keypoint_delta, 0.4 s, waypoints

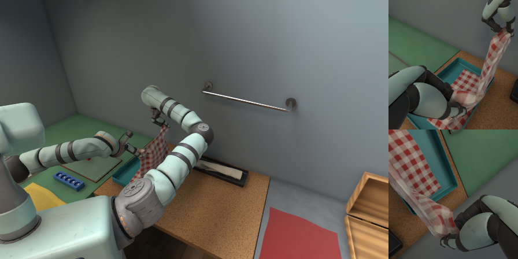R -116 534 832, 67 73 12, -69 56 46, 0, tips 11 32 105, 17 40 105, 4 40 106. L -208 557 642, 68 71 18, 49 -26 -83, 0, tips 13 -33 106, 20 -40 105, 4 -40 106. Base. Camera 1559, 2 55 84, 100 -4 0

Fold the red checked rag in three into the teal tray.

R500500500499500501499500501t504520492i499489495m500494497 L499500500t502478491i495511495m500506496 B500500500
